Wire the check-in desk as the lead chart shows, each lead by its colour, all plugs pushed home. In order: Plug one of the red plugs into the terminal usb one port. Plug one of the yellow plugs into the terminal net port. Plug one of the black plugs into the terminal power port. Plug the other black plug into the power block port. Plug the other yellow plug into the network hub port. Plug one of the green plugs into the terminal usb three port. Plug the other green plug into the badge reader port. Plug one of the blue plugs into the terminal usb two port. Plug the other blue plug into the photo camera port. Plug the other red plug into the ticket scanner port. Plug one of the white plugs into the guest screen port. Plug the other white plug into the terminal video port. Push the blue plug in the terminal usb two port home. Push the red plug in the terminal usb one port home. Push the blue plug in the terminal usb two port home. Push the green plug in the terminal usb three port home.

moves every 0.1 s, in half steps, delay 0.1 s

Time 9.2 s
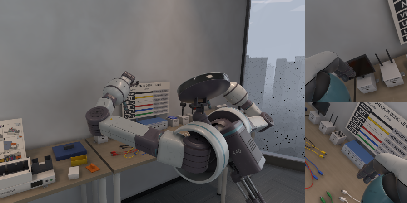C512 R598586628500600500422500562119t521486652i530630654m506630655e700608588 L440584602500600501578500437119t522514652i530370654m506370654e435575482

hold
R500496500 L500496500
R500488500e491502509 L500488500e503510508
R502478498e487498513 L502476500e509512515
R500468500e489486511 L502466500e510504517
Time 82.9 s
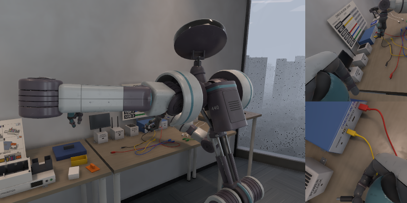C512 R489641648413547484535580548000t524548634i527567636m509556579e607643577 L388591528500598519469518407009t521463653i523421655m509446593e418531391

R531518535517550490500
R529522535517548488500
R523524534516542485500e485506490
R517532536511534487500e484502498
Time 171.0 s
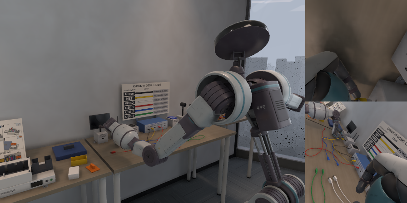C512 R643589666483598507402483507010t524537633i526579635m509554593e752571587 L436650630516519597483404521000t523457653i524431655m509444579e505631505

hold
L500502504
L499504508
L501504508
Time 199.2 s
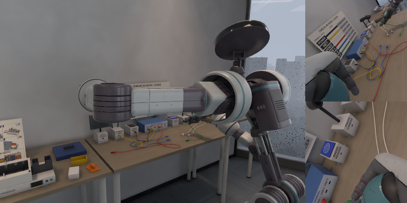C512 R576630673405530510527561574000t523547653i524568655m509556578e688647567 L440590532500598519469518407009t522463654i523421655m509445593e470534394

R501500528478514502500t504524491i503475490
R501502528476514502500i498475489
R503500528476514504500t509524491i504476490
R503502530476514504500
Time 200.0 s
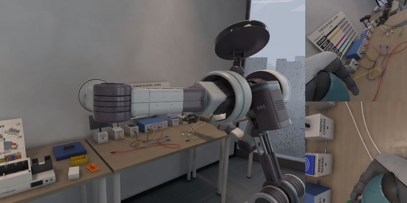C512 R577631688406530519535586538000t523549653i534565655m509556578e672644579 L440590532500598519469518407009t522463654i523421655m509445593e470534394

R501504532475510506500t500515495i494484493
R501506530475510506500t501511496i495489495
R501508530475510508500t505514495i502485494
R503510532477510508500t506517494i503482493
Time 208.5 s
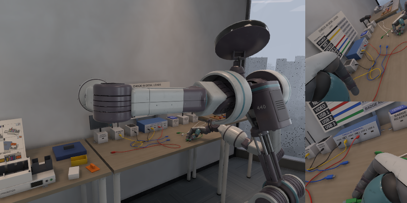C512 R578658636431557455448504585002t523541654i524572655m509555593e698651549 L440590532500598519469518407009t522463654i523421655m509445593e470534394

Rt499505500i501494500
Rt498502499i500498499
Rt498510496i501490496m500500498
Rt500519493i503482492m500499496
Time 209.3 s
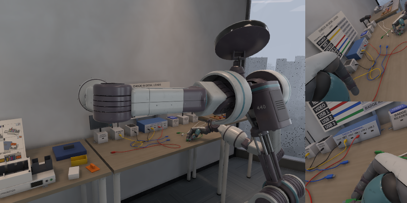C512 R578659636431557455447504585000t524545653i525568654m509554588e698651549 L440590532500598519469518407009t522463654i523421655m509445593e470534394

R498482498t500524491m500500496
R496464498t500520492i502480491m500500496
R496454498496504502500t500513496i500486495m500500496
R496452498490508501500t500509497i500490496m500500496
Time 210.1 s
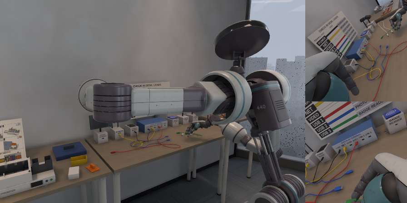C512 R575641635425548455459518589000t523545653i525569655m509555579e695651552 L440590532500598519469518407009t522463654i523421655m509445593e470534394

R479454510470522503500t501518494i503482493e459510508
R475462514470522503500t502520493i504479492e451512509
R472470517470522503500t502522491i504477490
R470474519470522501500t502524491i504476489
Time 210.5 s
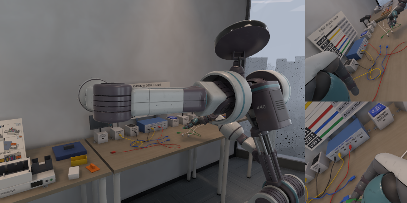C512 R570633638417538458471536589000t523545653i526568655m509556578e688652553 L440590532500598519469518407009t522463654i523421655m509445593e470534394

R468482521470524501500
R466488523470524503500t503523491i500476489
R465494525470524503500
R467496525470524503500
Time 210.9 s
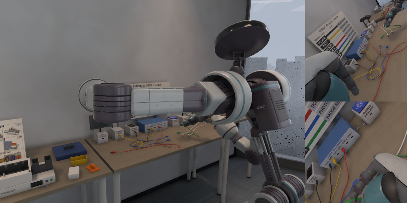C512 R563628643410527466486556582000t522546652i528568655m509556578e677654555 L440590532500598519469518407009t522463654i523421655m509445593e470534394

R469498525468524501500
R471500527468524501500e450498513
R473500529470524503500t505523491e475492526
R475504532470524501500e479492526
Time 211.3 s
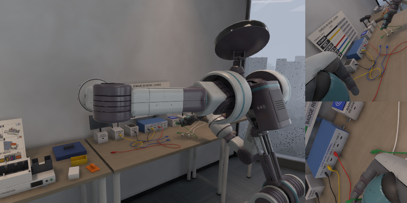C512 R556628649404518477498574567000t522546653i527568655m509556578e665655557 L440590532500598519469518407009t522463654i523421655m509445593e470534394

R478504534470524501500e481490528
R478504534468524503500e489486531
R480508534468524503500t506523491e479490526
R484508537470524501500e472492521
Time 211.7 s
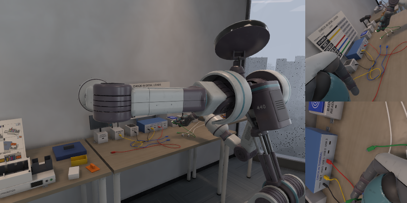C512 R551629658401512493507589544000t523545653i527568655m509556578e660652564 L440590532500598519469518407009t522463654i523421655m509445593e470534394

R486508537470524501500e487486531
R486510537470524501500e485486531
R490514539470524503500e472490523
R490516541468524503500e483486530
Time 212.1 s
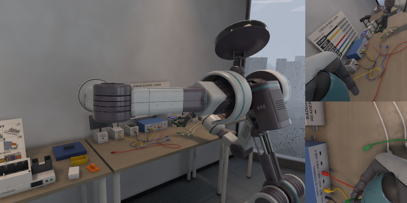C512 R548631667401510508511597521000t524545653i527568655m509556578e655650570 L440590532500598519469518407009t522463654i523421655m509445593e470534394

R490516541470524501500e490480535
R492520543470524501500e477484526
R494524544470522503500
R493528546470522501500
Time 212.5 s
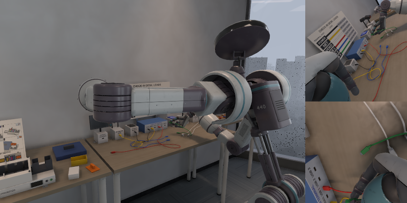C512 R546635676403511521511599498000t524545653i527568655m509556578e652647575 L440590532500598519469518407009t522463654i523421655m509445593e470534394

R493530546472522501500
R495534546476520502500
R498538542482514500500
R500538540490508499500
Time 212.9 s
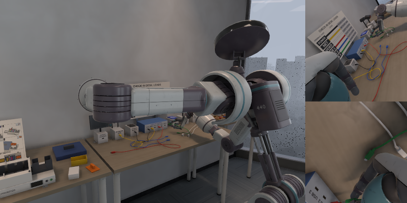C512 R545642686407515533508597477000t524545653i527568655m509556578e644644578 L440590532500598519469518407009t522463654i523421655m509445593e470534394

R503532534t505524491
R502522524
R501512512
Rt505517494i501483493
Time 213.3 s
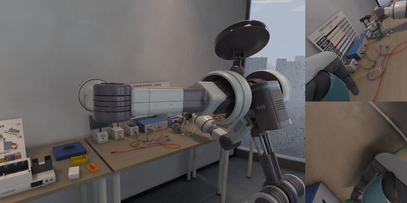C512 R545648693407516534508596474000t524545653i527568655m509556578e641641582 L440590532500598519469518407009t522463654i523421655m509445593e470534394

Rt503510497i499490496m500500499
hold
hold
Rm500500501
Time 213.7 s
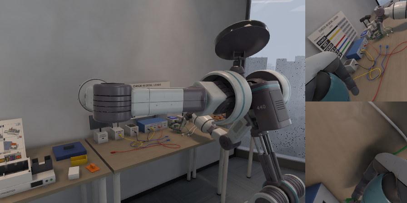C512 R545648693408517534508596475000t526545653i524569655m509556578e641641582 L440590532500598519469518407009t522463654i523421655m509445593e470534394

hold
hold
hold
R499500510509498495500
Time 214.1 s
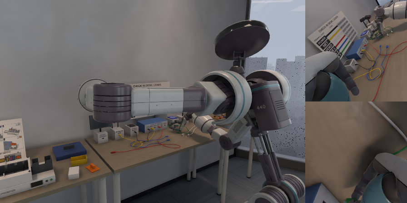C512 R545648693408517534508596475000t526545653i524569655m509556579e641641582 L440590532500598519469518407009t522463654i523421655m509445593e470534394

R498500522517496488500
R495500534522494484500t501510497
R492502537520494484500t501511497i502488496
R493502533513498489500
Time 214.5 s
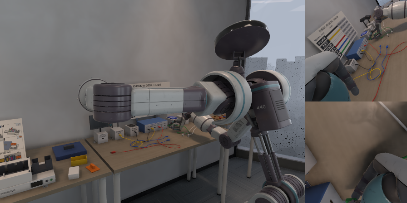C512 R544649699408521533518598489000t525545653i525569655m509556579e642638587 L440590532500598519469518407009t522463654i523421655m509445593e470534394

R495500526t501514496i502486495
R497500514t501513496i502487496
R500500504t501510497i502489497
Ri502489496
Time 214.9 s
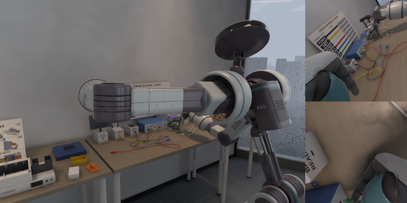C512 R544649703408522534520598491000t525545653i524569655m509556579e640636589 L440590532500598519469518407009t522463654i523421655m509445593e470534394

hold
Rt500510497
R496502502
R492504503
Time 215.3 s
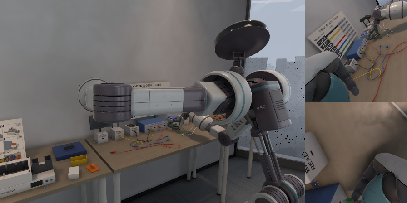C512 R544649703409522534520598491000t525545653i525569655m509556579e640636589 L440590532500598519469518407009t522463654i523421655m509445593e470534394

R492504503
R492502503
R492502503
R492504503
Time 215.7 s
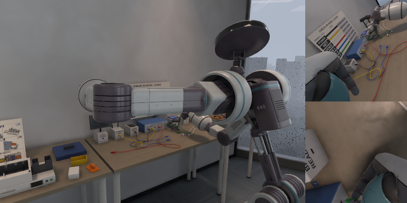C512 R541650704408522534520598491000t525545653i525569655m509556579e639636589 L440590532500598519469518407009t522463654i523421655m509445593e470534394

R494504501
R496500502
hold
R500500502
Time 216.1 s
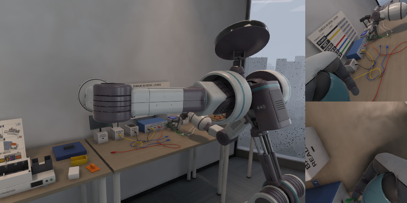C512 R540650704409522534520598491000t525545653i525569655m509556579e638635590 L440590532500598519469518407009t522463654i523421655m509445593e470534394

R500502502
R498500502
R498500502
hold
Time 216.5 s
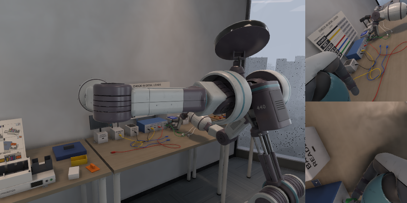C512 R540650705409522534520598491000t525545653i525569655m509556579e638635590 L440590532500598519469518407009t522463654i523421655m509445593e470534394

R500500502
hold
R498500502
R498500502
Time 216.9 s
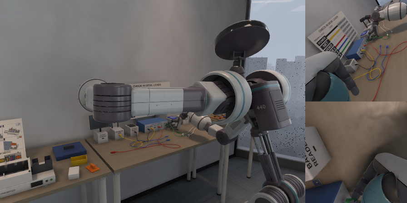C512 R540650705409522534520598491000t525545653i525569655m509556579e637635590 L440590532500598519469518407009t522463654i523421655m509445593e470534394

R498500502
R500500504
R500500500t500511497i502487496
Rt500512496i502486495
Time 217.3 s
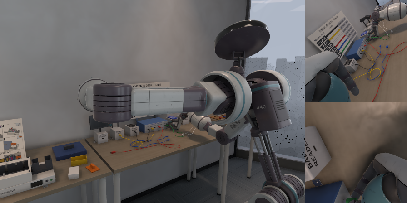C512 R540650705409522534520598491000t524545653i525569655m509556579e637634590 L440590532500598519469518407009t522463654i523421655m509445593e470534394

hold
hold
hold
hold
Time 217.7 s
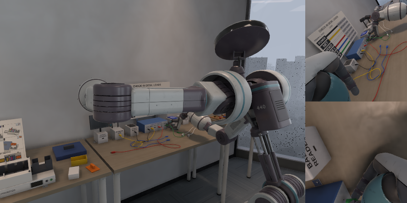C512 R540650705409522534520598491000t524545653i525569655m509556579e637635590 L440590532500598519469518407009t522463654i523421655m509445593e470534394

Rt500510497i502489496
Rt500509497i502490496
R500502502495500508500i501491497
R500506502493500513500t500508498
Rt500507498i501492497
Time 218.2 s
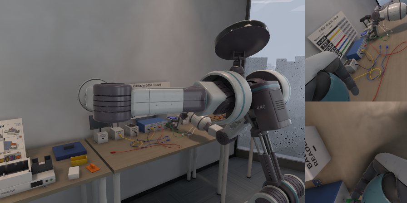C512 R540650705408520534518598490000t523545653i525569655m509556579e637635590 L440590532500598519469518407009t522463654i523421655m509445593e470534394

R498502500498500502500
R498500502
Rt501506498i501492498
Rt501507498
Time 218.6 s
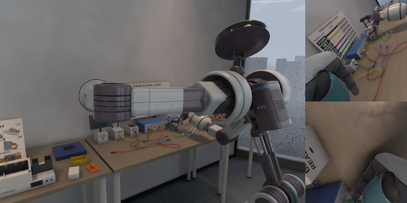C512 R540651705407518533514598487000t523545653i524569655m509556579e637635590 L440590532500598519469518407009t522463654i523421655m509445593e470534394

Rt502509498i502490497
Rt502510497i502488496
Rt502512496i502487495
R498500502500500502500t503516494i503483493
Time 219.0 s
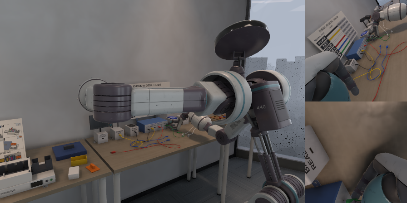C512 R540651705407518533514598487000t523545653i525569655m509556579e637635590 L440590532500598519469518407009t522463654i523421655m509445593e470534394

R498500504497500506500t504523492i505476490
R495502506495500508500t504523491
R495500506498500502500i505476489
R495498506505500494500
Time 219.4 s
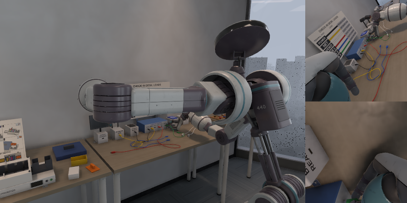C512 R540651705407515533511598485000t522546652i524569655m509556579e636635590 L440590532500598519469518407009t522463654i523421655m509445593e470534394

R495498508507500489500
R495498508507500489500
R493498507502500498500
R493500507495500506500
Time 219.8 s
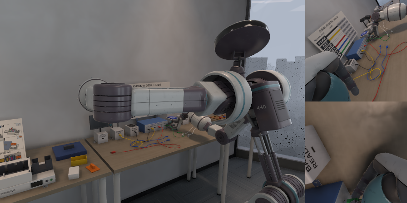C512 R540651705408520533517598489000t522546652i524569655m509556579e636634590 L440590532500598519469518407009t522463654i523421655m509445593e470534394

R495500508495500506500
R495500508
hold
hold
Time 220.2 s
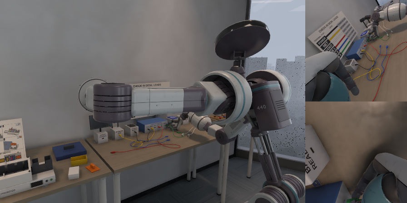C512 R540651706407518533515598487000t522547652i524569655m509556579e636634590 L440590532500598519469518407009t522463654i523421655m509445593e470534394

R498500502t505519493i504478491
Rt505517494i504479492
R498502500t504516495i503481493
Rt504515495
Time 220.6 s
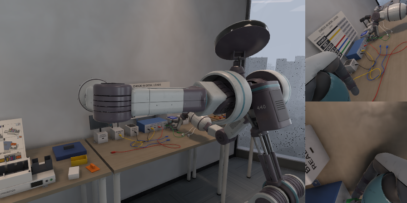C512 R540651705407518533514598487000t523546652i524569655m509556579e636634590 L440590532500598519469518407009t522463654i523421655m509445593e470534394

R496502500i503482493
R496502500t503513496i502485494
R496502500t503515495i503483493
Rt502512496i502486495
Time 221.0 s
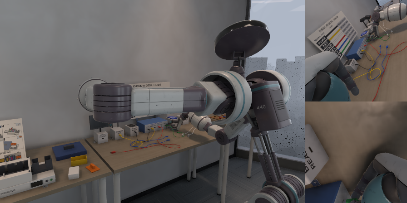C512 R539651705407518533514598487000t524545653i525568655m509556579e636635590 L440590532500598519469518407009t522463654i523421655m509445593e470534394

Rt502507498i501492497
Rt502506499i501493498
hold
R498500502i501493498
